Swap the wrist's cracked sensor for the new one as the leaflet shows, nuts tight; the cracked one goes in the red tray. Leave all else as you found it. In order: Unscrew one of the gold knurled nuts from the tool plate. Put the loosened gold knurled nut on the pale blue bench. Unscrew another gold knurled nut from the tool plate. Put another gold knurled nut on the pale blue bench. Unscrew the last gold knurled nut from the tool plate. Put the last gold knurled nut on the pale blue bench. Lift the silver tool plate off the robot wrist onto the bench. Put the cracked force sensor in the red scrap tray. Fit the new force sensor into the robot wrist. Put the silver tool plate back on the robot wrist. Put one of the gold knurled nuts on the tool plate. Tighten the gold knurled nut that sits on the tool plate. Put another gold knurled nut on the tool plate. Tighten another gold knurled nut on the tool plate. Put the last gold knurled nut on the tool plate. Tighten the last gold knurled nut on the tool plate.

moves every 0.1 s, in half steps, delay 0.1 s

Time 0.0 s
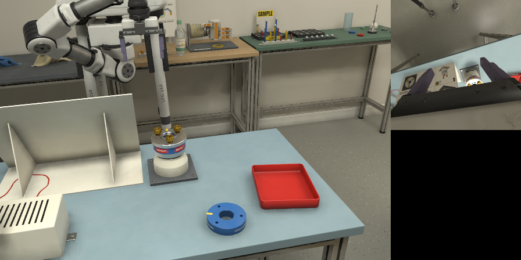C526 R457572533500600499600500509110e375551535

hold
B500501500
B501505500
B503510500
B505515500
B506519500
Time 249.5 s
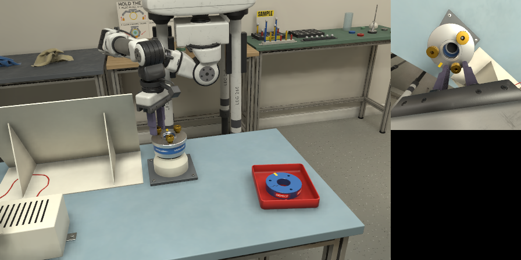C526 R469611477500600500461500408032e427563556

R502500499500390500500
R502500499500386500500
R500500500500386500500
R498500501500386500500e498508497
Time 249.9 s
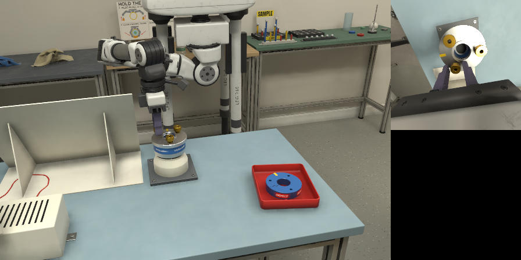C526 R469611477500600500541500409032e425572553

R500500500502386499500e500498500
R500500500500394500478e505482504
R500502500500434500500
R500500500500484500500e503486505
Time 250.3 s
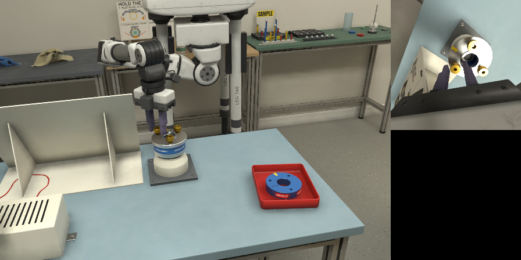C526 R469611477500600500590500456032e425570554

R500500500500542500500
R500500500500586500500
R500500500500610500500
R500500500500614500500e507474507
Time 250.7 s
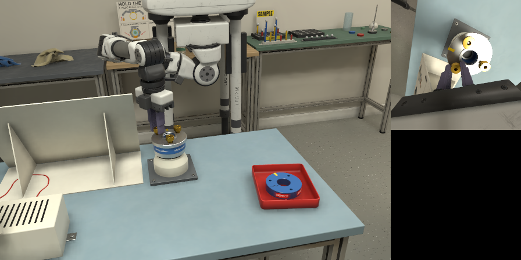C526 R469611477500600500548500412021e427565556

R500500500501614502500e504486502
R500500500501614502500e502498499
R500500500501614502500e502498499
R500500500501606502510e502496499
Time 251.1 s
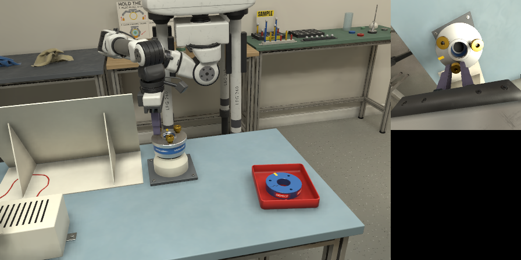C526 R469611477500600500478500403021e427563556

R500500500501568502500
R500500500500518500500
R500500500500458500500
R500500500500412500500
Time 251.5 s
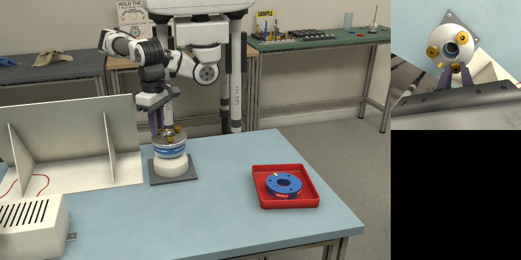C526 R469611477500600500461500408031e427564556

R502500499500390500500
R502500499500386500500
R500500500500386500500e496522491
R498500501502386499500e500506496
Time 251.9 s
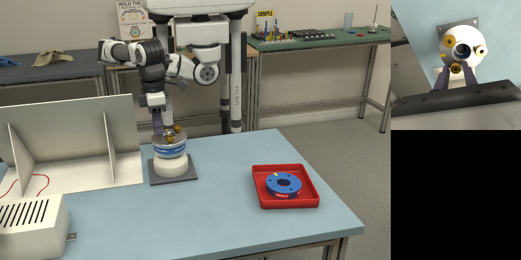C526 R469611477500600500540500409031e425571554

R500500500502386499500e499504498
R500500500500394500478e501496502
R500500500500432500500
R500500500500482500500
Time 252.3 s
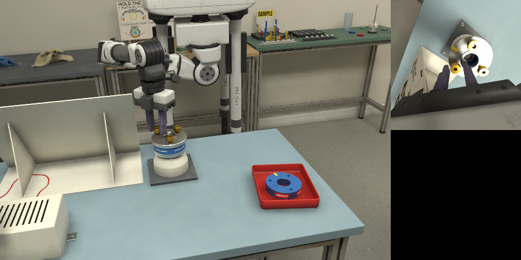C526 R469611477500600500590500456031e425571553

R500500500500542500500e504480507
R500500500500588500500
R500500500500610500500
R500500500500614500500
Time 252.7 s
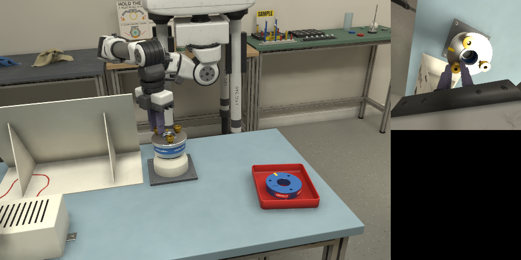C526 R469611477500600500557500418020e427566555

R500500500501614502500e506480506
R502500499501614502500e506486501
R502500499501614502500e501500497
R502500499501608502511e502496499
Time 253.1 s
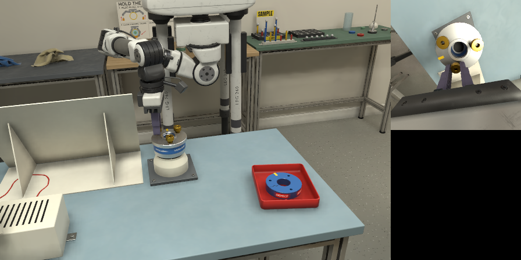C526 R469612477500600500478500403020e427563556

R502498499501568502500
R502498499500516500500
R502498499500456500500
R498500501500412500500
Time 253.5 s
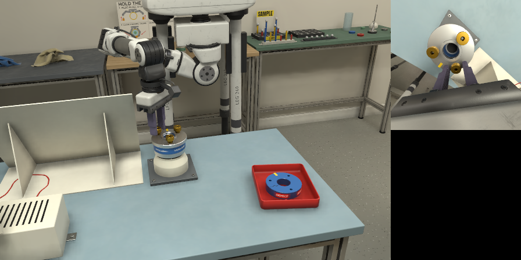C526 R469611477500600500462500408031e427563556

R499502498500392500500
R500502500500386500500
R500500500500386500500
R500500500500386500500e500508496
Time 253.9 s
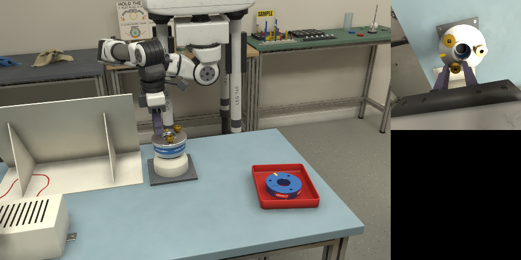C526 R469611477500600500540500409031e425572553

R500500500502386499500e501500497
R500500500500394500478e501500497
R500500500500432500500
hold
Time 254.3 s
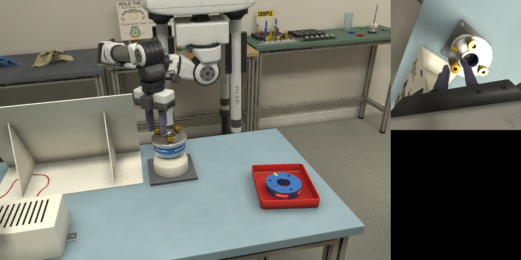C526 R469611477500600500590500456026e425572553

hold
hold
hold
hold
R500500500500546500500e506478506
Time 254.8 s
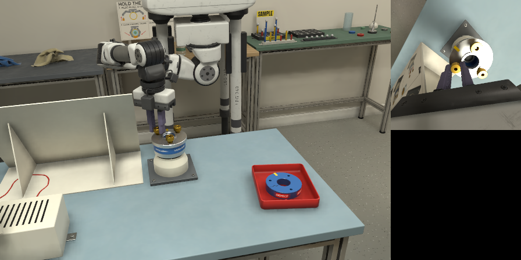C526 R469611477500600500590500457021e425572553

R500500500500592500500
R500500500500612500500
R500500500500614500500
R500500500501614502500e507476507
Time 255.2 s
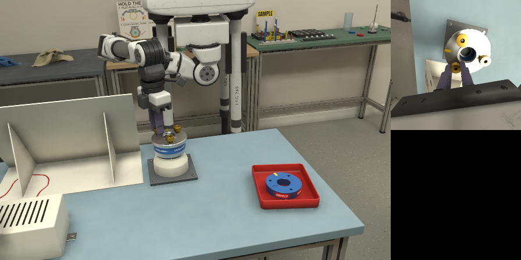C526 R469611477500600500538500408021e427565556

R502500499501614502500e504488502
R502500499501614502500e502496499
R502500499501606502510e501500497
R502500499500566500500
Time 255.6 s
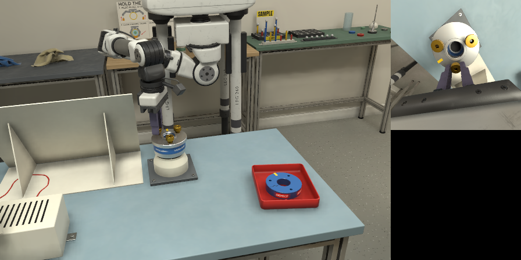C526 R469611477500600500459500409021e427563556

R502500499500516500500
R500500500500458500500
R500500500500414500500
R500500500500390500500
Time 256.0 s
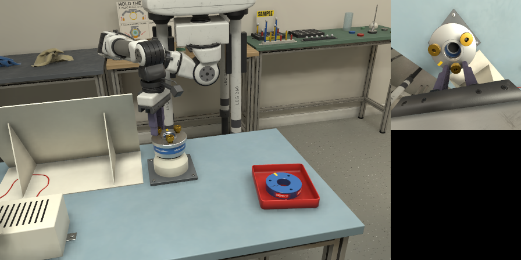C526 R469611477500600500489500401031e426567555

R500500500500386500500
R500500500500386500500e496518493
R500500500500386500500e501502497
R500500500502386499500e501502497
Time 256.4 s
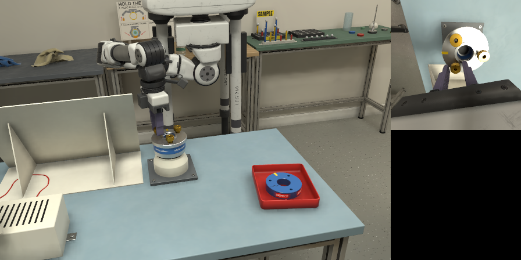C526 R469611477500600500558500419031e425571553

R500500500502394499478e501496502
R500500500500432500500
R500500500500482500500
R500500500500542500500e504480507
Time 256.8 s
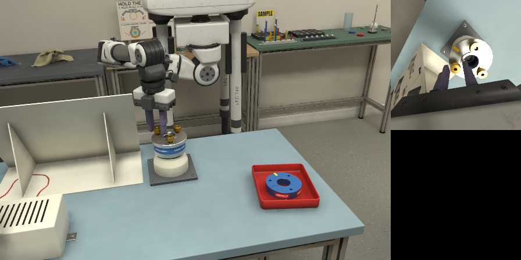C526 R469611477500600500590500456022e425571553

R500500500500588500500
R500500500500610500500
R500500500500614500500
R500500500501614502500e506480506
